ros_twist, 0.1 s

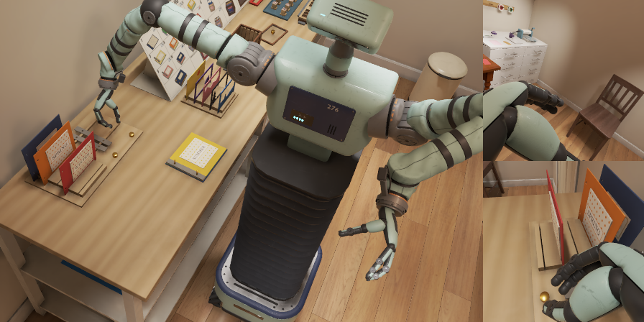R 161 -636 133, 12 62 -78, 81 -51 -29, 17, tips 13 25 104, 20 54 105, 6 54 106. L 497 204 498, 68 -58 -44, -62 -78 9, 81, tips 13 10 103, 18 -89 104, 3 -89 105. Base. Camera 1059 99 1322, -62 -18 -76, -41 90 11

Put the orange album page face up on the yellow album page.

right_twist: {linear: {x: 0.031, y: -0.149, z: -0.029}, angular: {x: 0.14, y: -0.93, z: -0.98}}
right_gripper: {position: 0.017}
right_thumb: {thumb_x: 0.000, thumb_y: 0.000, thumb_z: 0.000}
right_index: {index_x: 0.000, index_y: 0.000, index_z: 0.000}
right_middle: {middle_x: 0.000, middle_y: 0.000, middle_z: 0.000}
left_twist: {linear: {x: 0.000, y: 0.000, z: 0.000}, angular: {x: 0.00, y: 0.00, z: 0.00}}
left_gripper: {position: 0.081}
left_thumb: {thumb_x: 0.000, thumb_y: 0.000, thumb_z: 0.000}
left_index: {index_x: 0.000, index_y: 0.000, index_z: 0.000}
left_middle: {middle_x: 0.000, middle_y: 0.000, middle_z: 0.000}
cmd_vel: {linear: {x: 0.000, y: 0.000}, angular: {z: 0.00}}
